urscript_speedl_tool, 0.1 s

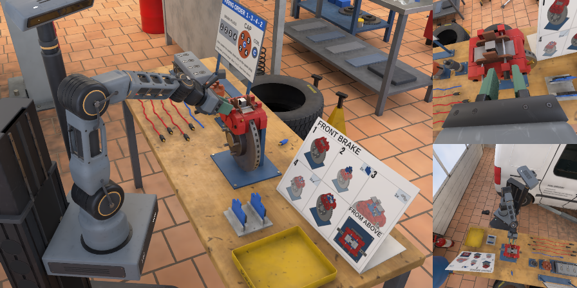R 25 732 1234, 75 56 34, 40 1 -91, 28. Base. Camera 1034, 0 58 81, 100 1 0

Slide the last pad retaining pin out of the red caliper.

speedl(in_tool([-0.008, 0.004, 0.011, 0.00, 0.00, 0.00]), a=5)
rq_move(179)
set_base([0.000, 0.000, 0.00])
